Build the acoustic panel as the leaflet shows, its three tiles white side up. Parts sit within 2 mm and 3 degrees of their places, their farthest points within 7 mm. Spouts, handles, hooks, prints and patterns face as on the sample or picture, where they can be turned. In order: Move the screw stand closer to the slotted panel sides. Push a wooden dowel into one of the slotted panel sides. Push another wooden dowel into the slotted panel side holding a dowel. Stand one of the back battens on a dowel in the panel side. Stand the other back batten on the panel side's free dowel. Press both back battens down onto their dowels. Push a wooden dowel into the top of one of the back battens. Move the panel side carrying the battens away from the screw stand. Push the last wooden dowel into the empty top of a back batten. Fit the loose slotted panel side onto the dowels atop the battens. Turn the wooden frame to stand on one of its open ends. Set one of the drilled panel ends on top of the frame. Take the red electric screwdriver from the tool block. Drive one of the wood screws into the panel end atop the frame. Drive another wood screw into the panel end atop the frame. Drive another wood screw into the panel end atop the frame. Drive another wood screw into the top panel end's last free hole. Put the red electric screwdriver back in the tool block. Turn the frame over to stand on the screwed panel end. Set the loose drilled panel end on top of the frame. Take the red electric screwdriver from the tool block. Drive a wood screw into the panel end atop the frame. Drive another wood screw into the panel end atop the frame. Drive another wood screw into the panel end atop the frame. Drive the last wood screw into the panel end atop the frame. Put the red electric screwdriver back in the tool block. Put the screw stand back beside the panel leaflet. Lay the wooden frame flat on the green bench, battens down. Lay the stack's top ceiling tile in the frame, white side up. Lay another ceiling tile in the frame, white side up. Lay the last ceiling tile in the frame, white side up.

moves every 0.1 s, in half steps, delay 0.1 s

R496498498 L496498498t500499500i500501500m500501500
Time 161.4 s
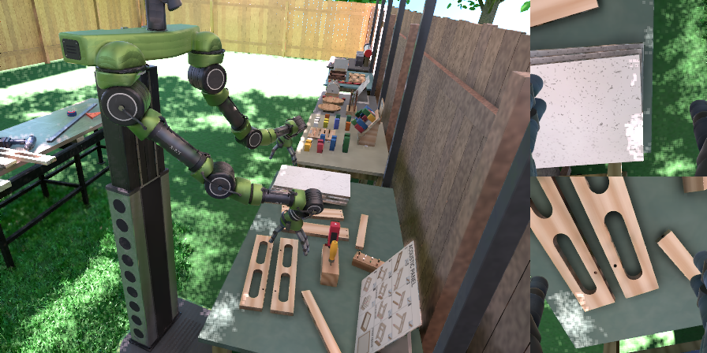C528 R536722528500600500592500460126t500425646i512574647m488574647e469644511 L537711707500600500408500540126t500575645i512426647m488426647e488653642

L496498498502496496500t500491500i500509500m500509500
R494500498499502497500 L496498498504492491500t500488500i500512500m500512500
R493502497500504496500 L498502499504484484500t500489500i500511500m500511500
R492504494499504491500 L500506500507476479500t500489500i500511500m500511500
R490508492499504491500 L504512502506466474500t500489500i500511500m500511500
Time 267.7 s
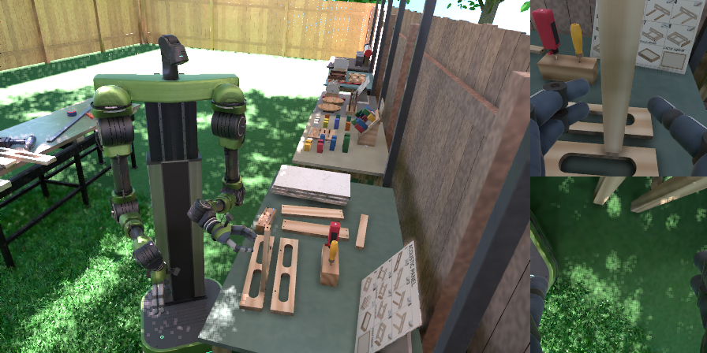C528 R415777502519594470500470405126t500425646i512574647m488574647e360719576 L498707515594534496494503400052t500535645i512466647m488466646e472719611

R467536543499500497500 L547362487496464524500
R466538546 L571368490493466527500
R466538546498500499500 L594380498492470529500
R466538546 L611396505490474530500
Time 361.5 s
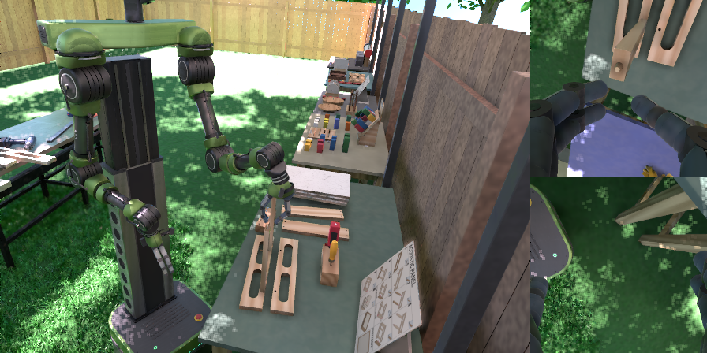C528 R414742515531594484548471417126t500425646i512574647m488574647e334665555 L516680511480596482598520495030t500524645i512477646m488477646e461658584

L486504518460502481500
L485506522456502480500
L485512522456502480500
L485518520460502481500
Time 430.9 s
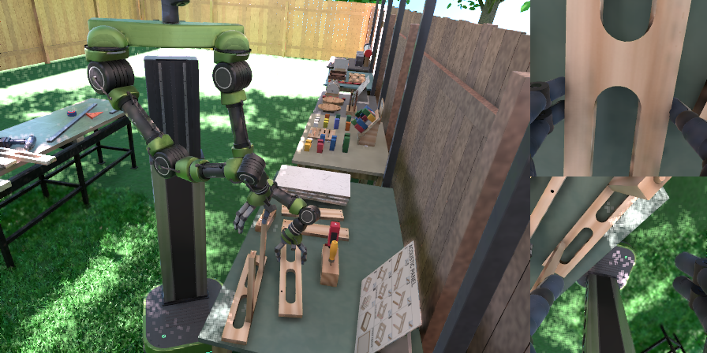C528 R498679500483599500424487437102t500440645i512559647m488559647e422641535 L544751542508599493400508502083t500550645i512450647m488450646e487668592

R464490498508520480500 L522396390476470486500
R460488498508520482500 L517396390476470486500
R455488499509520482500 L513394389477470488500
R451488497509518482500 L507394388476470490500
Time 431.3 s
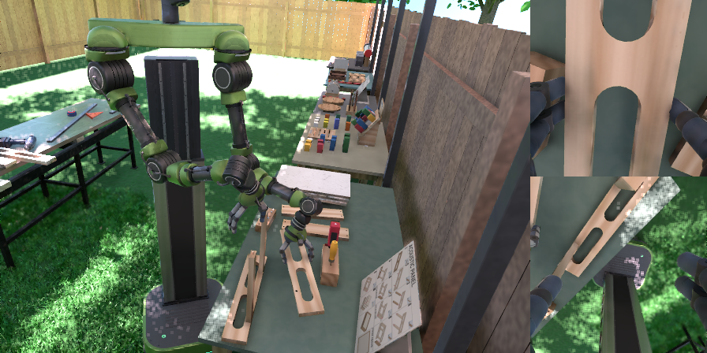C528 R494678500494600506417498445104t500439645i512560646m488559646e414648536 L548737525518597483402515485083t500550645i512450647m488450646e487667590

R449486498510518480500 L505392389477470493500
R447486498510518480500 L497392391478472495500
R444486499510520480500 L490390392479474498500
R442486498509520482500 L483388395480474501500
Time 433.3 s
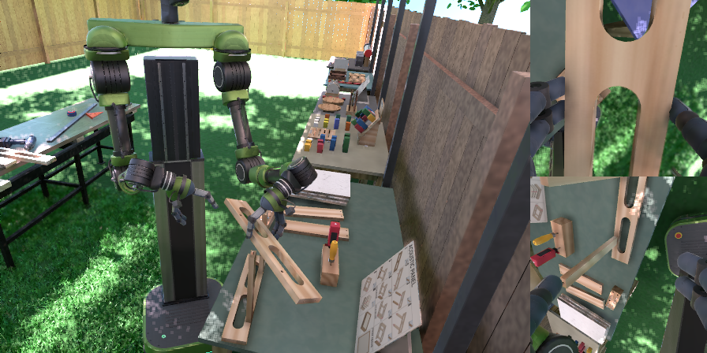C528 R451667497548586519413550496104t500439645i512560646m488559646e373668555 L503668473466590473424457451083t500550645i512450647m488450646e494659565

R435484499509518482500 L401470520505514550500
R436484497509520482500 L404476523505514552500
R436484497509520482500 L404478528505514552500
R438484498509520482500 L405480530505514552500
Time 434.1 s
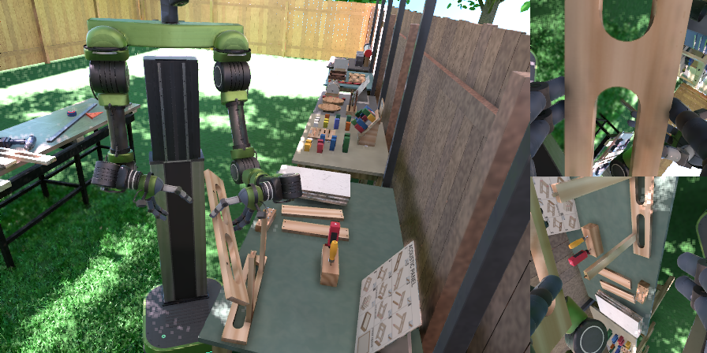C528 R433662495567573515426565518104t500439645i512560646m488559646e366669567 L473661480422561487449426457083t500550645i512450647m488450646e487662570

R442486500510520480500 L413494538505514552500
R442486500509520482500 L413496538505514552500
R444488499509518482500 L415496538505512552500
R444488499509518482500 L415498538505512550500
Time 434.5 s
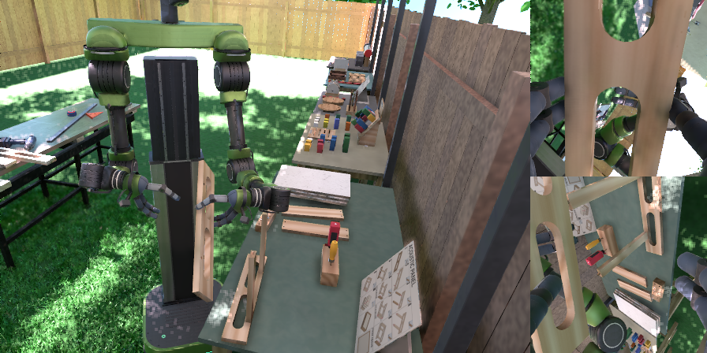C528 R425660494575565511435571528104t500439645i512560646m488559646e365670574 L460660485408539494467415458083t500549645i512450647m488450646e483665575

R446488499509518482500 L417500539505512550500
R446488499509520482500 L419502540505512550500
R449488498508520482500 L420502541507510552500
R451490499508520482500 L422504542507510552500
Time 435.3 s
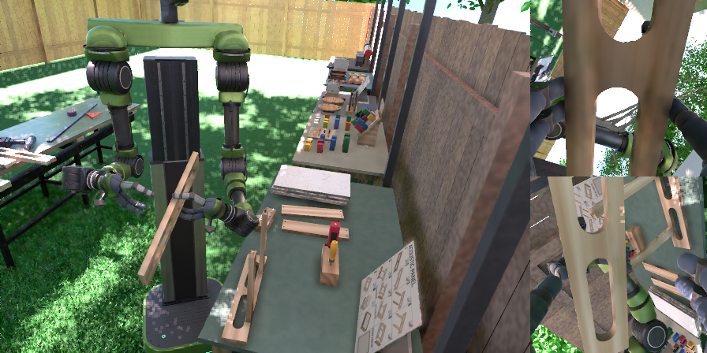C528 R409657493588548500458578547104t500439645i512560646m488559646e367669583 L434660498402483506512413453083t500549645i512450647m488450646e474668586

R483500499505512489500 L451506530510502545500
R496502500504510491500 L465506522508500538500
R502504501 L479504515506498528500
R506504502 L490500509503498519500
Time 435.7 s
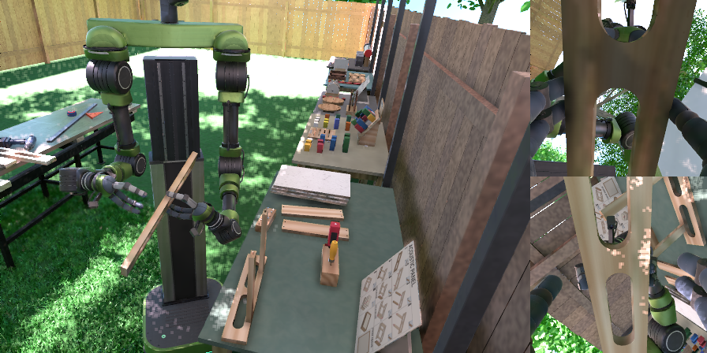C528 R407657492590543496465579551104t500439645i512560646m488559646e368668585 L428660501407464506529419449083t500549645i512450647m488450647e472669589

hold
hold
hold
hold
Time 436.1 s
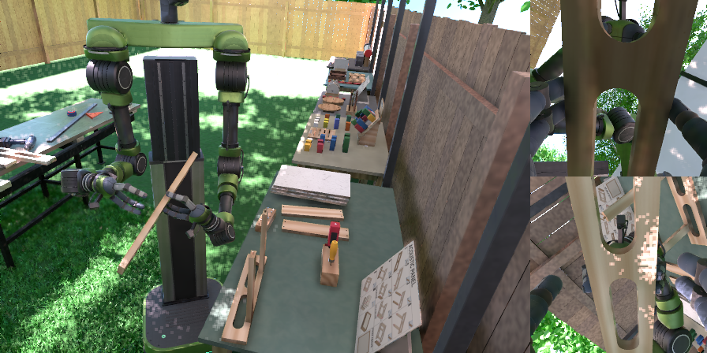C528 R408657492590542495466579552104t500439645i512560646m488559646e368668586 L428660501409458504534421448083t500549645i512450646m488450647e471669590

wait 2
R503498503 L500498504
hold
L500496504
L500496504
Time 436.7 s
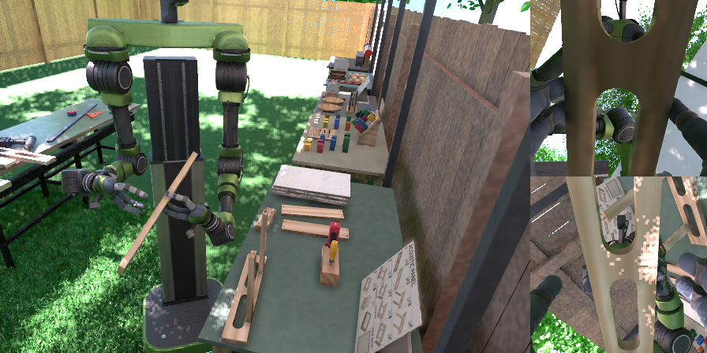C528 R408657492590542495466579552104t500439645i512560646m488559646e368668586 L428660502409458504534421448083t500549645i512450646m488450647e471669590

hold
hold
R517506505498504504500
R534514506499506508500
R550522505498508510500
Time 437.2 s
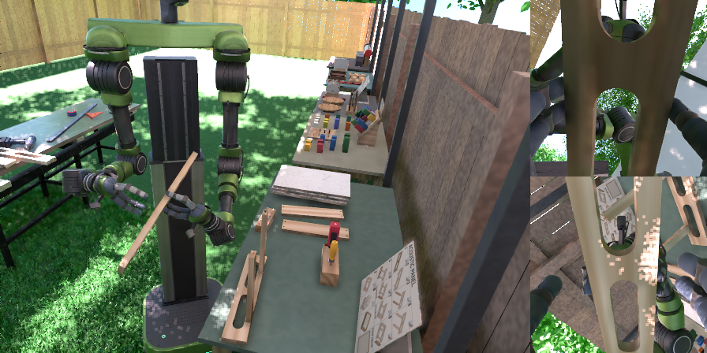C528 R410658492590544494465578552104t500439645i512560646m488559646e368668587 L428660502409458504534421448083t500549645i512450646m488450647e471669590

R556526506496508509500
R555528503
R549526501
R534518501499502502500
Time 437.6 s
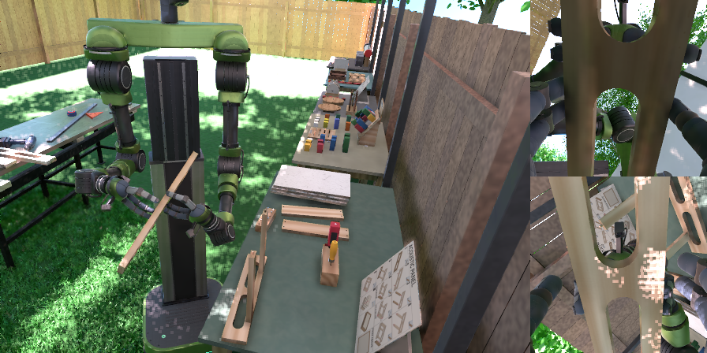C528 R418662492588547491464577552104t500439645i512560646m488559646e366667591 L428660502409458504534421448083t500549645i512450646m488450647e471669590

R519510501
hold
hold
hold
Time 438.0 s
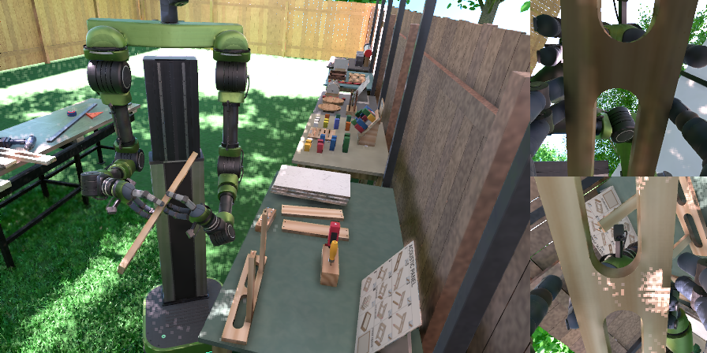C528 R421664492587548490464577552104t500439645i512560646m488559646e365667592 L428660502409458504534421448083t500549645i512450646m488450647e471669590

Rt500505500i500495500m500495500
Rt500512500i500487500m500488500
Rt500512500m500488500
Rt500506501i500495501m500495501
Rt500522499i500484500m500484500
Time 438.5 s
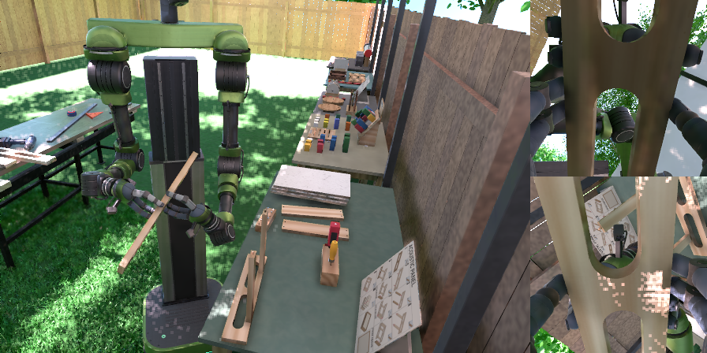C528 R421664492587548490464577552086t500448645i512551646m488551646e365667592 L428660502409458504534421448083t500549645i512450646m488450647e471669590

Rt500540493i500469497m500469497
Rt500550486i500460493m500460493
Rt500547487i500461493m500461493
Rt500544489i500462494m500462494
Rt500540491i500465495m500465495
Rt500536493i500468496m500468496
Rt500534494i500470496m500470496
Rt500532495i500471497m500472497
Rt500531495i500473497m500473497 L501498503t500479499i500519499m500519499
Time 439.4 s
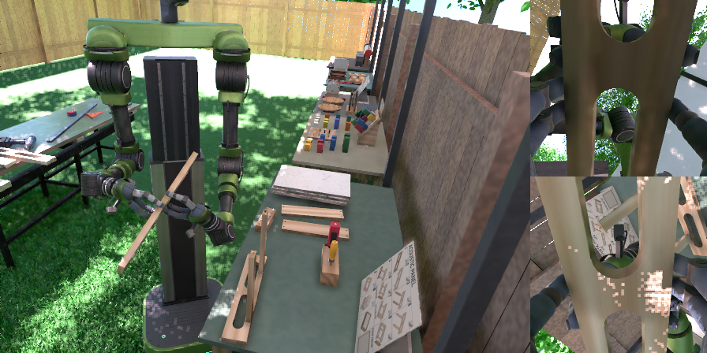C528 R421664492587548490464577552083t500450645i512550647m488550647e365667592 L428660502409458505534421448084t500550645i512449646m488449646e471669590

Rt500531496i500474498m500474498 Lt500493500i500506500m500506500
Rt500530496i500475498m500475498 Lt500501500i500499500m500499500
L498498504500500500500t500502500i500498500m500498500
Lt500504500i500498500m500498500
Lt500504500i500497500m500497500
Lt500510500i500491500m500491500
Rt500529497m500476498 L501500503i500492500m500492500
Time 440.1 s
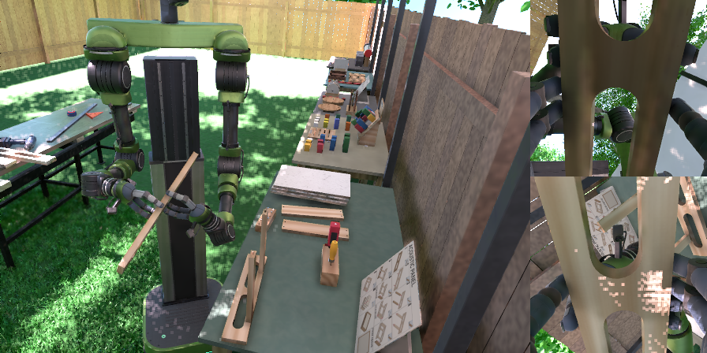C528 R421664492587548490464577552083t500450645i512550647m488550647e365667592 L428660502409458504534421448095t500555645i512443646m488443646e471669590

Li500497500m500497500
hold
Rt500529496m500475498
hold
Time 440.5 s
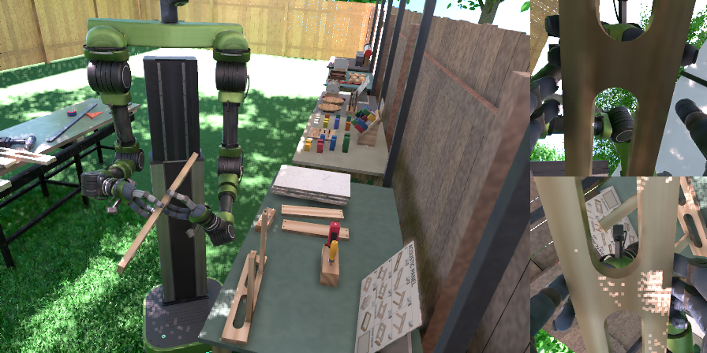C528 R421664492587548490464577552083t500450645i512550647m488550647e365667592 L428660502409458504534421448104t500561645i512440646m488440646e471669590

hold
hold
R492492503 L518508503
R486490503 L539518501
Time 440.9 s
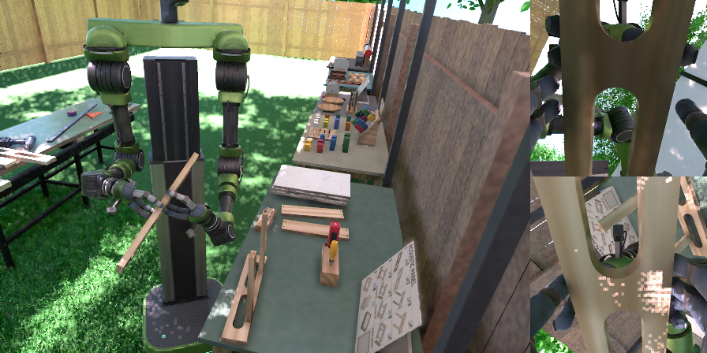C528 R421664492587548490464577552083t500450645i512550647m488550647e365667592 L428660502409458504534421448104t500561645i512440646m488440646e472669590

R481486505 L563528500
R479486504 L579530498
R480486507 L583516498500498494500
R486488507500498504500 L582492499502494486500
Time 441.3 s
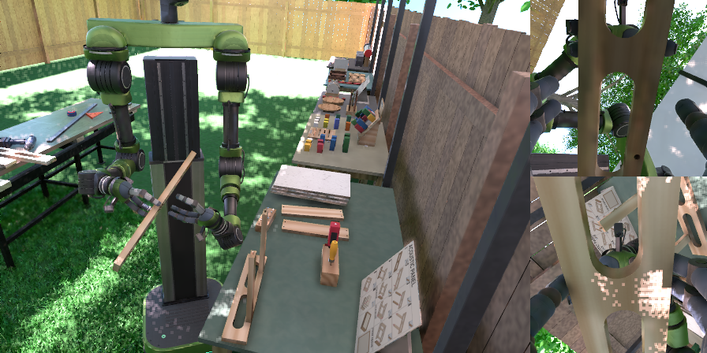C528 R418662492587548490464577552083t500450645i512550647m488550647e366667592 L438665501409459504533421448104t500561645i512440646m488440646e473668587

R502496510501496509500 L575458503504490474500
R525506513498494514500 L567426506506486466500
R550516516499492519500 L563406509507482457500
R568524519498490525500 L564400513508480456500
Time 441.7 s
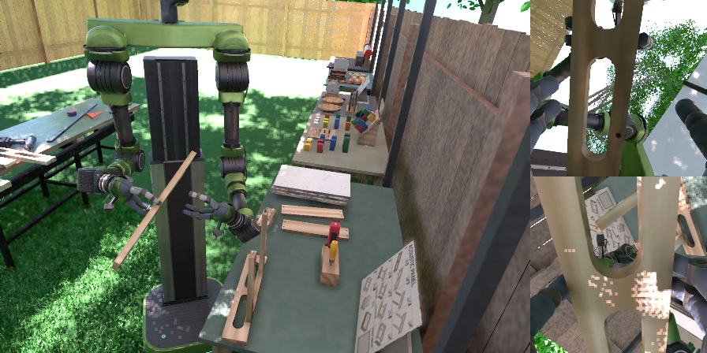C528 R420663494585553492458575551083t500450645i512550647m488550647e365667591 L449657501404473498524418448104t500561645i512440646m488440646e474669592

R580528520497488529500 L567402515506476455500
R589530520498488532500 L569408517506476455500
R594528519497488533500 L573414522506474455500
R597528521497488533500 L577422528508474456500
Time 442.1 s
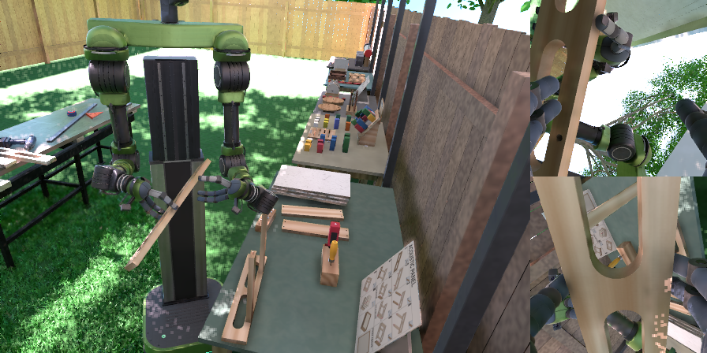C528 R433668496575566497443568547083t500450645i512550647m488550647e362668587 L459644503401498486510416447104t500561645i512440646m488440646e474669597

R597524521497488533500 L583434534507472457500
R597522521495488533500 L592446540505472457500
R597520521495488533500 L601462548504470458500
R596518520498486532500 L611478557502470460500
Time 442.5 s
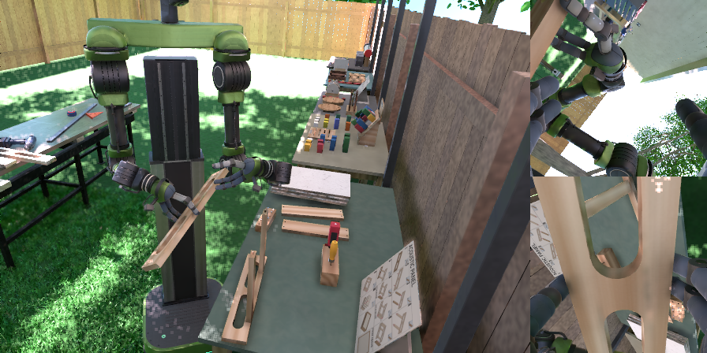C528 R447673499563578500429557542083t500450645i512550647m488550647e362669578 L473635507406521472498416445104t500561645i512440646m488440646e476669597

R596514520498486532500 L617500561502468464500
R594512519498486532500 L620520567500470468500
R594510519497488533500 L619542568499470471500
R592508518497488533500 L614558571497472477500
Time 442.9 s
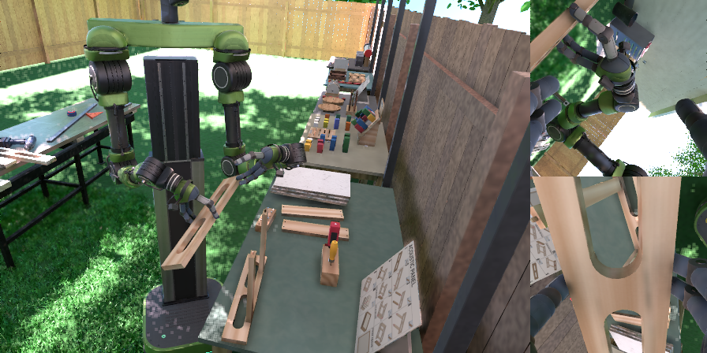C528 R463676502546589503416542535083t500450645i512550647m488550647e369669567 L494638517419538455492418444104t500561645i512440646m488440646e478669598

R592506518495488533500 L609574571494474482500
R590504518495488533500 L603584571493478486500
R589500520495486533500 L597592568494480489500
R587498519497486533500 L592598566493480491500
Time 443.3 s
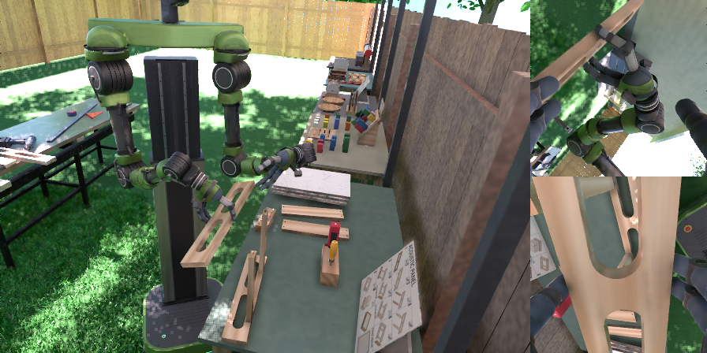C528 R475678504532595504409529529083t500450645i512550647m488550647e382667558 L508649526427541446493416446104t500561645i512440646m488440646e476669600

R586496518497486533500 L586604564492480492500
R584496517498488532500 L583608562492480494500
R579494518496488531500 L578610562492480494500
R575496518496488531500 L574612561492478494500
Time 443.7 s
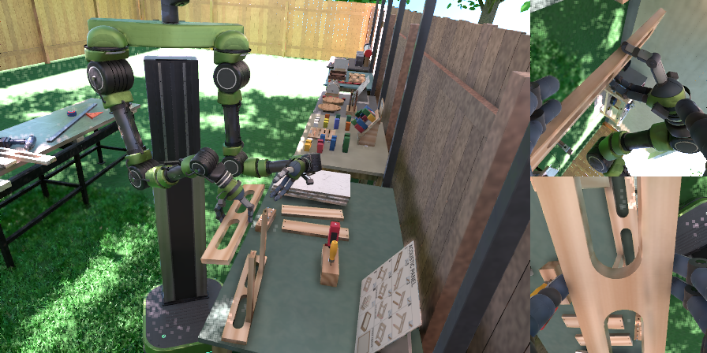C528 R488678507514599504403513522083t500450645i512550647m488550647e397662551 L522665535435541436496414449104t500561645i512440646m488440646e476669601

R563502515497488527500 L567608558490476492500
R550510514497490523500 L557600551492476488500
R531518508 L540574538495478487500
R515522506 L522548524499482487500
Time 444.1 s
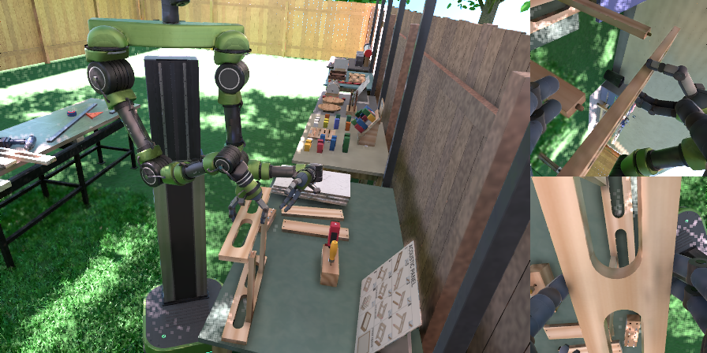C528 R497680509501600503401500517083t500450645i512550647m488550647e408656548 L532681543445540427499412453104t500561645i512440646m488440646e477669602

R503516503
hold
L498502504
R497498501 L498500504501498498500
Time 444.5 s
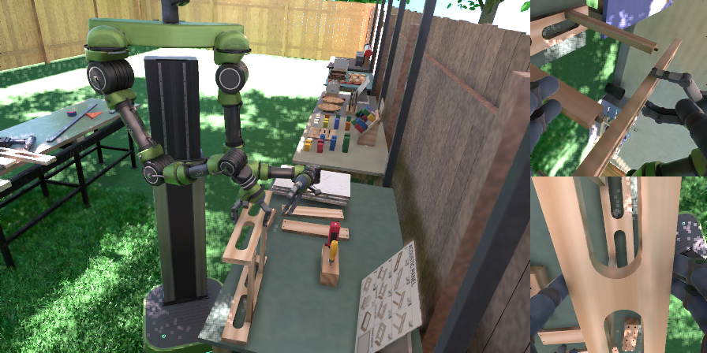C528 R498682509500600502401499516083t500450645i512550647m488550647e408656548 L534684544450542424498412452104t500561645i512440646m488440646e476669602

hold
hold
L497498501
hold
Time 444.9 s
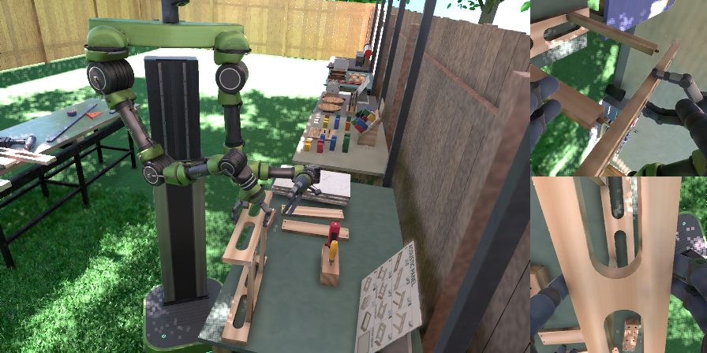C528 R498682509500600502401500516083t500450645i512550647m488550647e408656548 L534684544451543424498412452104t500561645i512440646m488440646e476669602

R493496501 L494498500
R493496501 L493498497
R494496500
hold
hold
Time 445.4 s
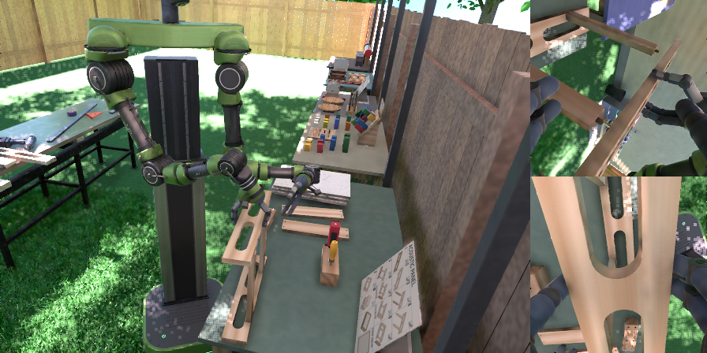C528 R497682508500600502401500516083t500450645i512550647m488550647e408656548 L534684544451543424498412452104t500561645i512440646m488440646e475669602

hold
R496506500504500502500
R496516500506500502500
R494518500
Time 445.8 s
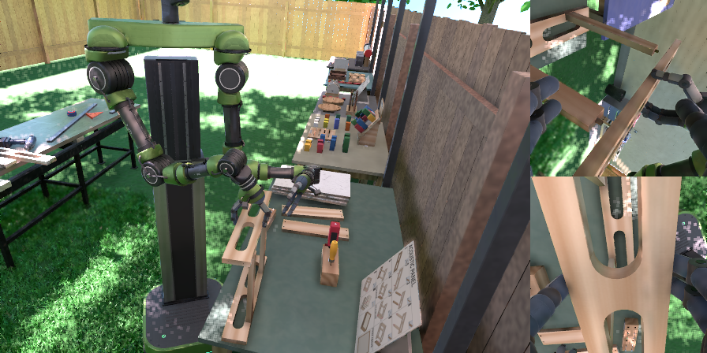C528 R497683508499600503401499516083t500450645i512550647m488550647e408656548 L534684544451543424498412452104t500561645i512440646m488440646e475669602

hold
hold
R497498503
hold
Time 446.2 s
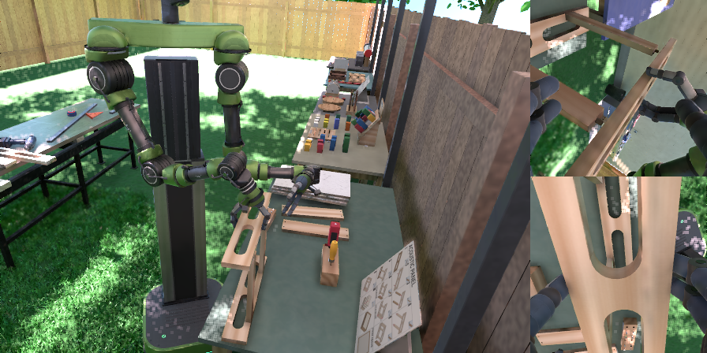C528 R497685508499600505401498516083t500450645i512550647m488550647e408656548 L534684544451543424498412452104t500561645i512440646m488440646e475669602

hold
hold
hold
R499496502
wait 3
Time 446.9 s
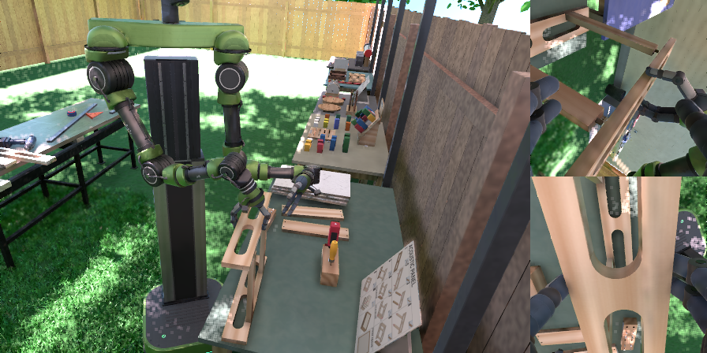C528 R497685508499600505401498516083t500450645i512550647m488550647e408656548 L534684544451543424498412452104t500561645i512440646m488440646e475669602

hold
R497502503
R496510500
R495516502501500498500t500529497i500476498m500476498
R496520500
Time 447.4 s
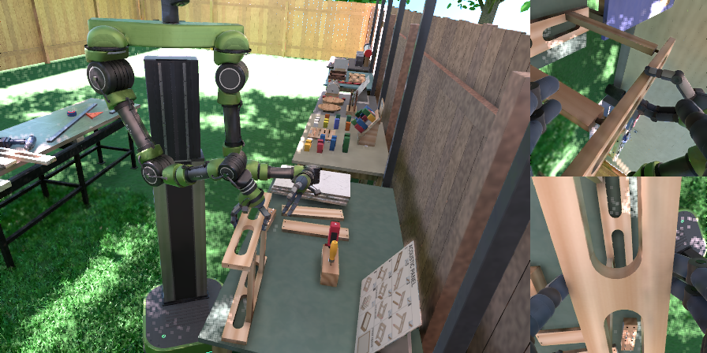C528 R497687508499600505401498516083t500450645i512550647m488550647e408656548 L534684544451543424498412452104t500561645i512440646m488440646e475669602

R497520501
R497522503
R497520503
hold
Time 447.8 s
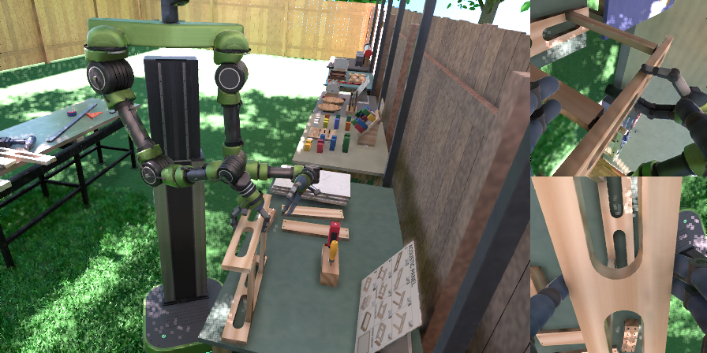C528 R497688508501600505401500516083t500450645i512550647m488550647e407657548 L533684544451543424497412452104t500561645i512440646m488440646e475669602

hold
hold
hold
hold
R497510503t500514500i500488500m500488500
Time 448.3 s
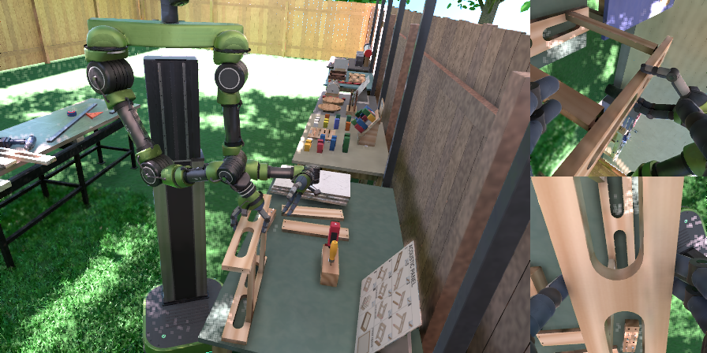C528 R497688508500600505401500516083t500451645i512551646m488551647e407657548 L533684544451543424498412452104t500561645i512440646m488440646e476669602

R497506503500500500500t500499500i500499500m500499500
R497502503t500498500i500501500m500501500
R497496501t500497500i500502500m500502500
Rt500497500i500503500m500503500
Rt500491500i500507500m500507500
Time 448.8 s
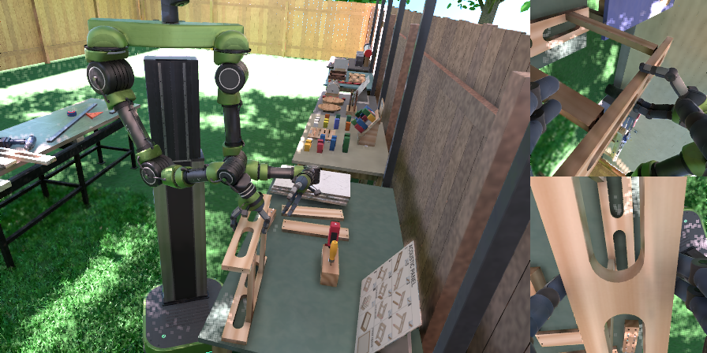C528 R497689508500600505401499516089t500448645i512553646m488553646e407657549 L534684544451543424498412452104t500561645i512440646m488440646e475670602

Rt500491500i500509500m500509500
Ri500505500m500505500 L497498503
hold
hold
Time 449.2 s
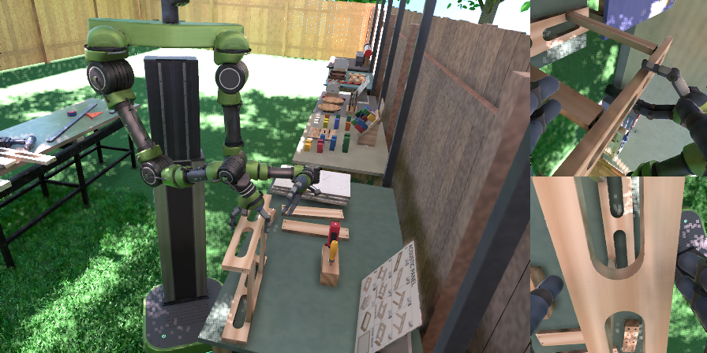C528 R497688508500600505401500516105t500439645i512560646m488560647e407657549 L533684544451543424498412452104t500561645i512440646m488440646e475669602

R497486501 L496496498506498496500
R497472503 L494492493512498492500
R497456503 L485478479521496487500
R497444501501500498500 L475464461529494482500
R504436491500496496500 L459452446535492478500
